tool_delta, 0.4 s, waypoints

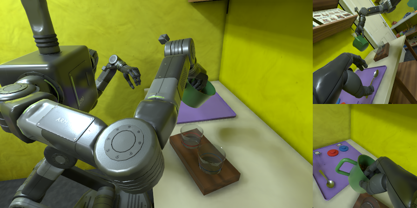R 98 277 611, -20 89 41, 85 -5 53, 0, tips 16 38 124, 21 53 126, 4 49 124, -12 49 122, -28 59 109. L -151 388 909, 39 82 -42, -56 57 60, 52, tips 15 -13 125, 24 -80 125, 6 -80 125, -10 -40 66, -21 -39 60. Base. Camera 541, -4 50 87, 100 8 0

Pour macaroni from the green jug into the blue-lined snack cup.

R434423478513525514501t502530485i498479491m500495497r500496498l500500500 L501500500500500500501t500500500i500501500m500500500r501500500l501500500 B500500500
